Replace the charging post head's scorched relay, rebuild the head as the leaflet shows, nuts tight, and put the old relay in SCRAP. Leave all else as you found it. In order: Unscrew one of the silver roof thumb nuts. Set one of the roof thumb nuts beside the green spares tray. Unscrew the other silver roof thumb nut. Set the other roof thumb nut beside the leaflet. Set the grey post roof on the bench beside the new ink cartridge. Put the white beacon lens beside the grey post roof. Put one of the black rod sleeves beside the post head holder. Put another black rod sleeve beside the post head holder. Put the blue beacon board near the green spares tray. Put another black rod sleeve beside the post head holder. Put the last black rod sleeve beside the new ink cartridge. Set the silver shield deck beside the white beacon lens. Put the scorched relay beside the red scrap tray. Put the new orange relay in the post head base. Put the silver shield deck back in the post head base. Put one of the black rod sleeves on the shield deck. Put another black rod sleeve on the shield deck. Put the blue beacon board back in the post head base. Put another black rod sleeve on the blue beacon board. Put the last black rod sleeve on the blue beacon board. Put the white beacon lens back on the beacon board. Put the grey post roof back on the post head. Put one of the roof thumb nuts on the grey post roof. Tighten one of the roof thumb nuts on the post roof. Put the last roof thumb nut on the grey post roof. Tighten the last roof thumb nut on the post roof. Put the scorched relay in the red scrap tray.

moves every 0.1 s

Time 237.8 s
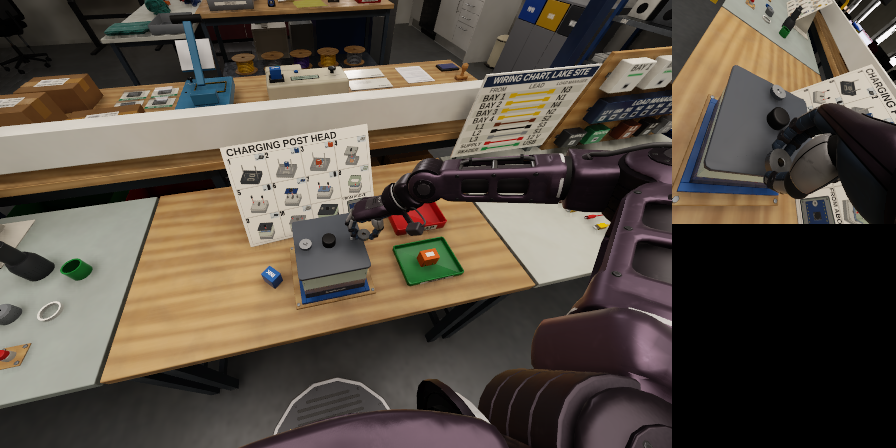C551 R519618332500600500403500526023t513521604i520555605m505558605r492535548l482534543e595550297 E487552

R543518472500512500500
R539525473500511500500
R537530475500511500500r500501499
R535535477500511499500
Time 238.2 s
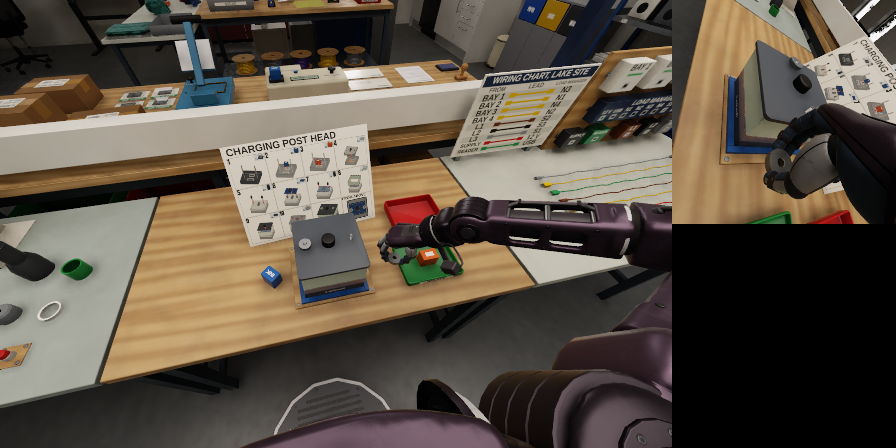C551 R535626323499600500408499540023t513521604i520555605m505558605r492535548l482535543e608555279 E487552

R531540480499511499500
R525545484499512499500
R517546489500510500500
R509545494500507500500
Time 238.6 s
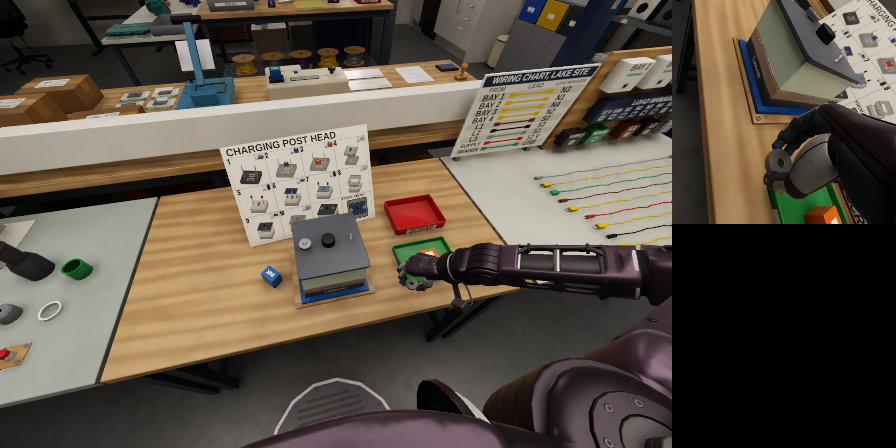C551 R548647315500600500418500557023t513521604i520555605m505557605r492536547l482535543e610560275 E487552

R503539497500505500500
R499528498
R499516499
hold
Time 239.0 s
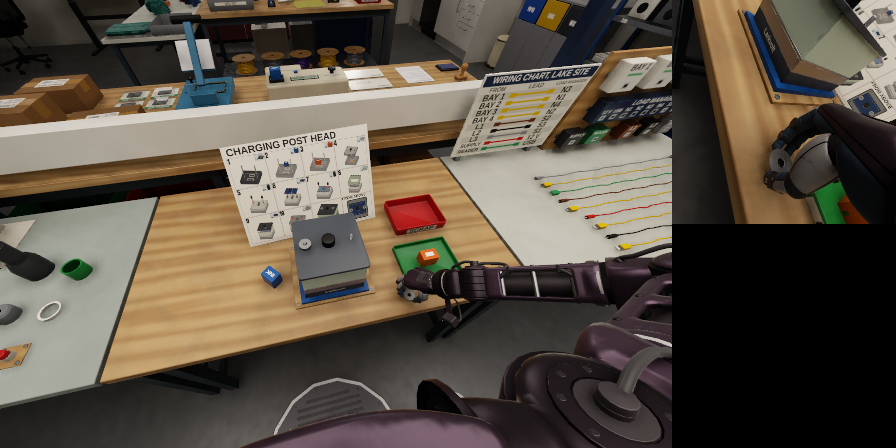C551 R549660313500600499420500560023t513521604i520555605m505557605r492536547l482535543e607567277 E487552

hold
hold
R499500500
hold
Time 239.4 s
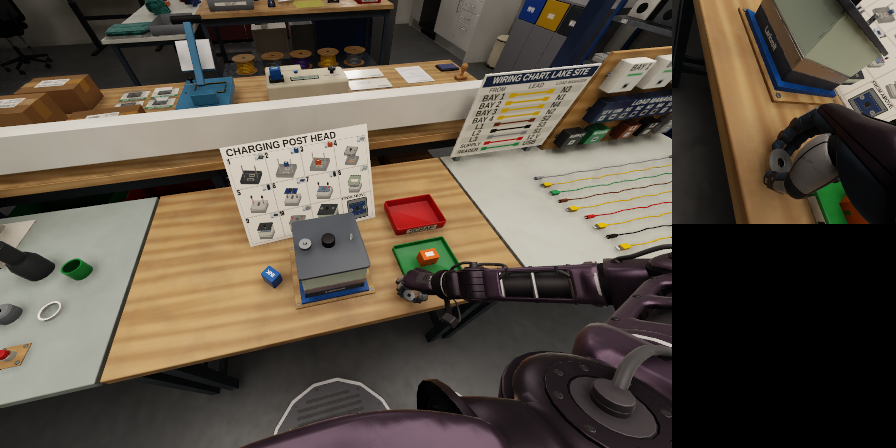C551 R549660314500600500420500560023t513521604i520555605m505557605r492536547l482535543e607568277 E487552

hold
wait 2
R499500501
hold
hold
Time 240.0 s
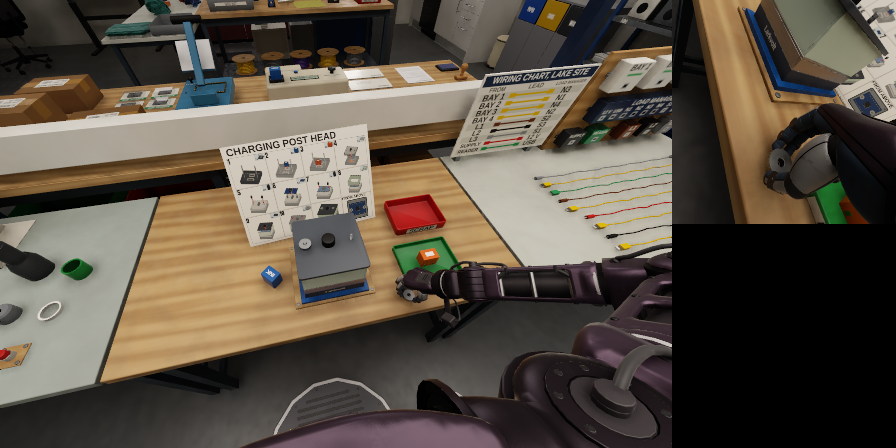C551 R549660314500600500420500560023t513521604i520555605m505557605r492536547l482535543e607568278 E487552

hold
Rt501507499i499496499m500497499
R500501500t500501500i500499500m500499500
Rt500498500i500502500m500502500
R500497500t500496500i500504500m500504500
R500484500t500491500i500511500m500509500r500500501l500500501
R498469500500501500500t500489500i500513500m500511500r500499503l500499503
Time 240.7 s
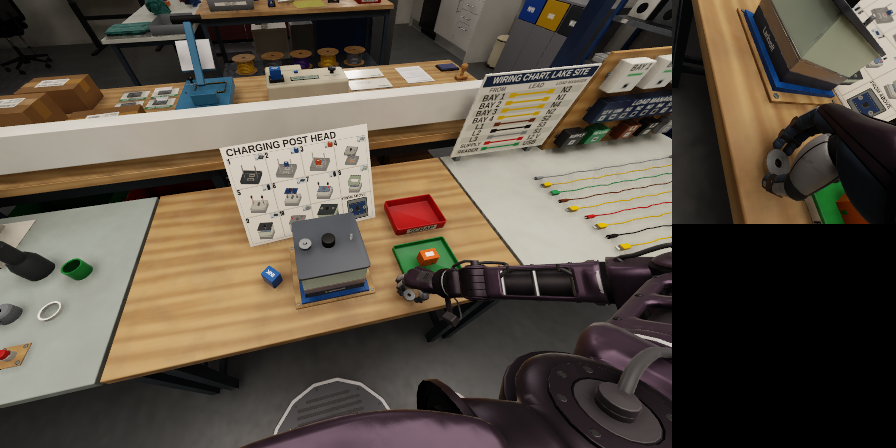C551 R550658314500600500420500560032t513517605i520560606m505562606r492535547l482535543e608566277 E487552

R494458500500507500500t500492500i500510500m500508500r500498506l501498505
R488454501500513500500t500497500
R480455504500516500500r500500503l500500503
R473458507500518500500r500501503l500500502
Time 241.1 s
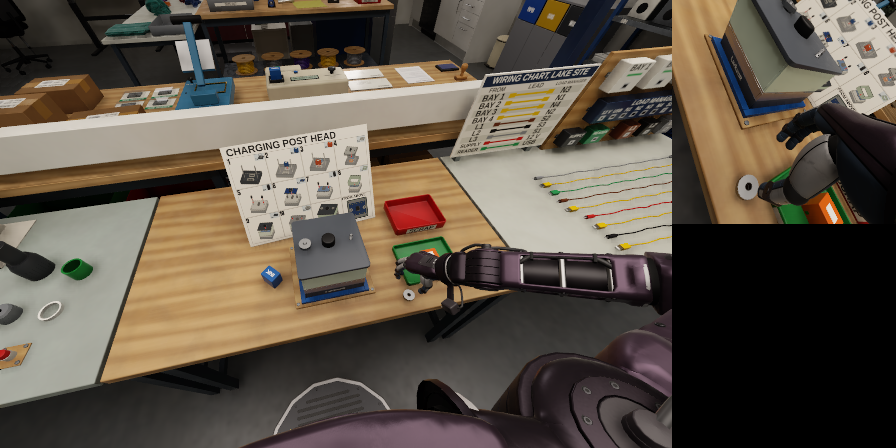C551 R545639315500600500431500573048t512509605i520569606m505570606r492534553l482533548e611560272 E487552

R467464509500518500500r500500502
R462467510500519500500l500500501
R460470511500519499500r500500501l500500501
R459474511500519499500r500500501
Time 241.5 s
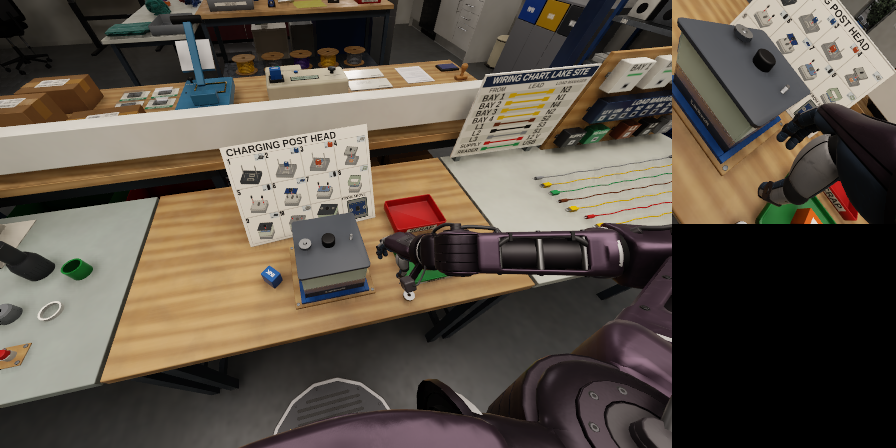C551 R530624319500600500454500589047t512510605i520569606m505570606r492534555l482533549e605561284 E487552

R456476512500519500500
R455478511500518500500e450490555
R458482510500516500500e442464553
R463486509500515499500
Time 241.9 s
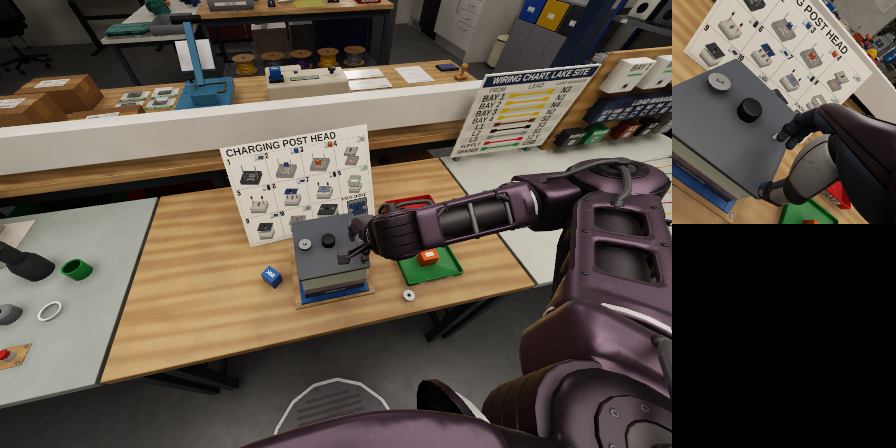C551 R512615324499600500478500598047t513510605i520569606m505570606r492534555l482533550e583556307 E487552

R465487509500515499500e437446532
R459488510500517500500e427448524
R454491512501518500500e423460515
R451497512500519499500e426475508
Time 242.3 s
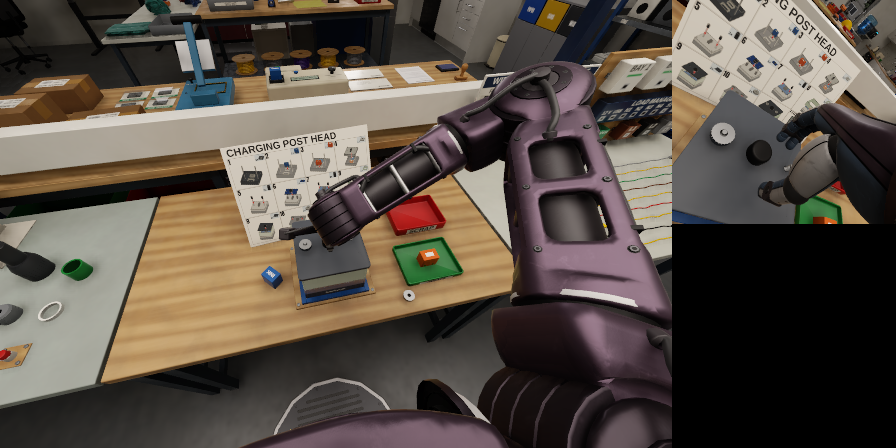C551 R495611329500600500503500600047t513510605i520569606m505570606r492534555l482533550e554536318 E487552

R456506510500517499500e431485502
R471519506500513500500e445494498
R485523503501509501500e462500497
R494513500
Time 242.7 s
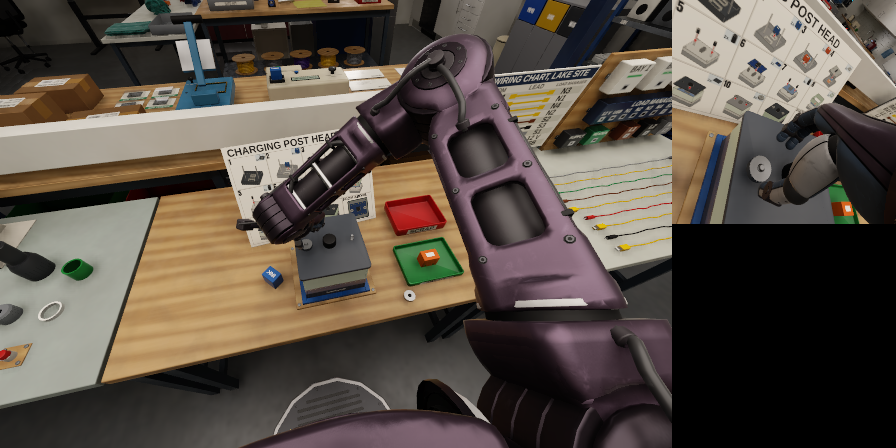C551 R482617332500600500524500597047t513510605i520569606m505570606r492534555l482533550e530533318 E487552

R499503499500501500500
hold
hold
hold
hold
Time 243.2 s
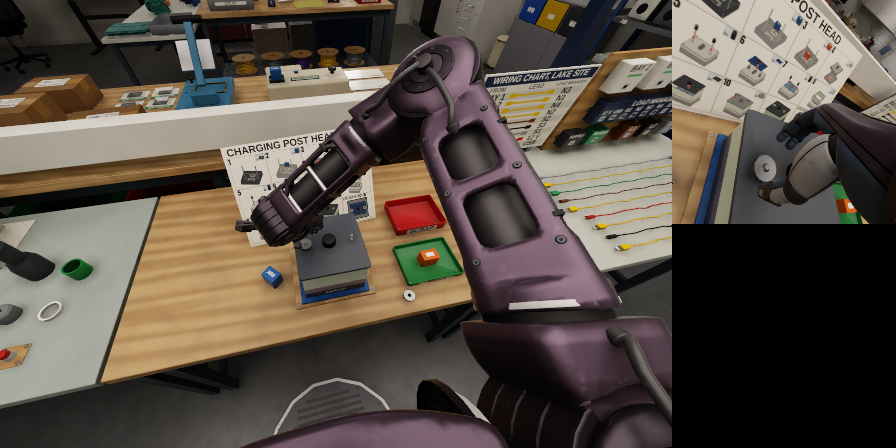C551 R482618332500600500525500597047t513510605i520569606m505570606r492534555l482533550e529533318 E487552

R499500498
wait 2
R500507498t500504500i499496500m500496500
R500515498t500505500i499495500m500495500
R499517499m500495500
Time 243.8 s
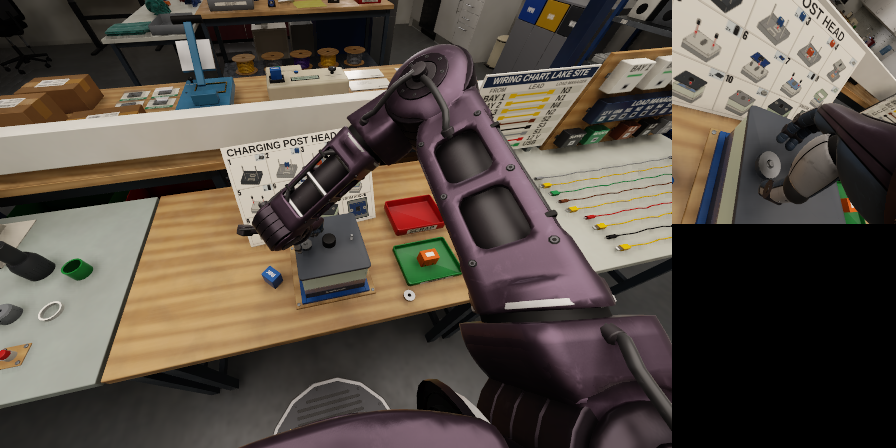C551 R482622332500600500525500597042t513512605i520567606m505567606r492534555l482533550e528535319 E487552

R499513500t500504500i500495500m500494500
R500508499t500504500i500495500m500494500
R500504498t500504500i500495500m500494500
Rt500504500i500494500m500494500
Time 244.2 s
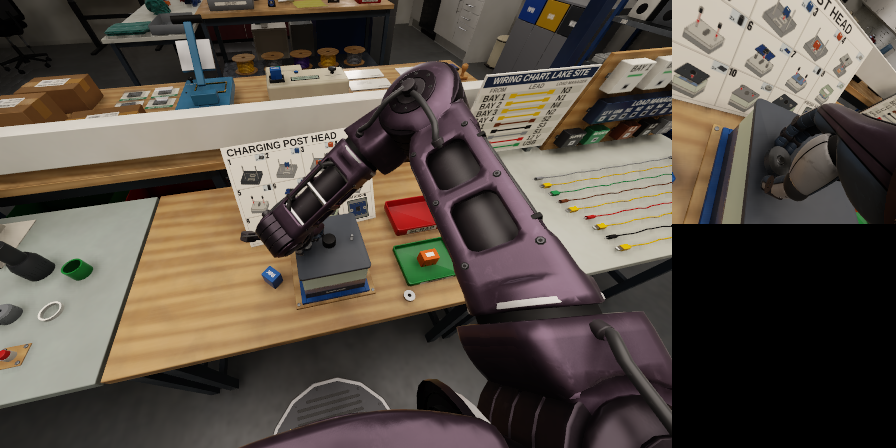C551 R482626332500600500525500597033t513516605i520562606m505561606r492534555l482533550e527539319 E487552

R499500499t500504500i500494500m500499500
Rt500505500i500499500
Rt500505500
Rt500501499i500497499m500498499
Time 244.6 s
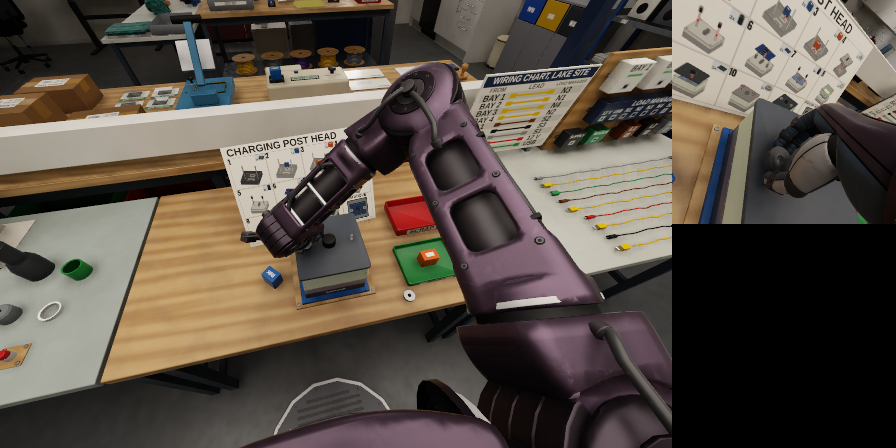C551 R482626332500600500525500597027t513521605i520559606m505560606r492534555l482533550e527539319 E487552

R499500499500496500500t500506498i500492498m500494498r500500499
R500500499500477500500t501511497i499489498m500491497r500500497l501500498
R500499498500457501500t501514496m500491497e539500504
R500499497500447501500t501515496e557512504
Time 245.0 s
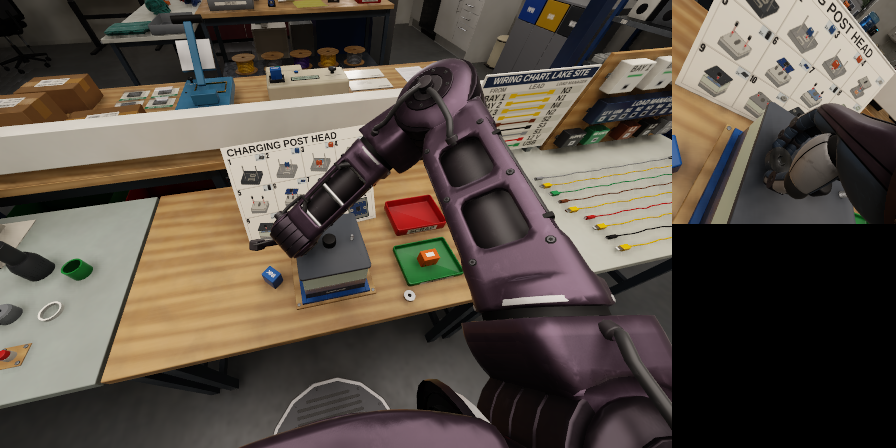C551 R482626332500600500492500600023t513521604i520556606m505558605r492534553l482533548e535539320 E487552

R501500497500445500500i499492498r500500498l501500498e563522500
R501500497500445500500t501514497r500500498e559523495
R501500498500446500500r500500498l500500498e541509494
R501500498500450501500e518490495
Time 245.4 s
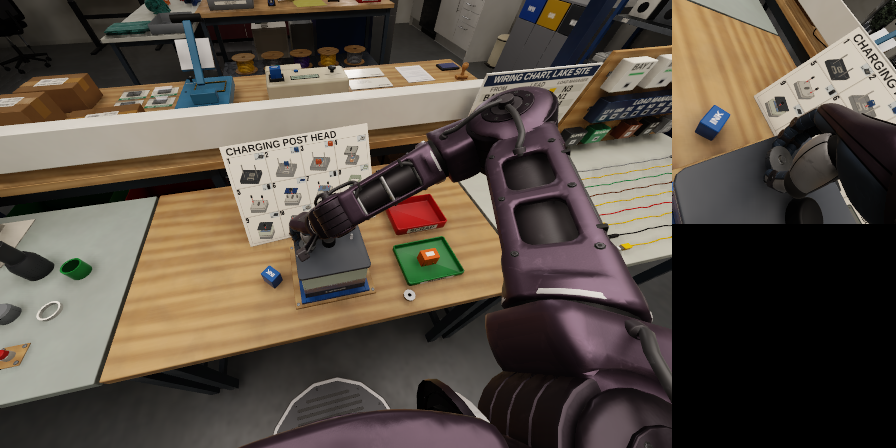C551 R482626331501600500422501563023t513522604i521557606m505558605r492534551l483533546e557545319 E487552

R500501497499455501500t500513496i498491497r500500498l500500498e489471498
R500500498499465501500
R500499500500482501500
R500499500501495500500r500501498l500501499
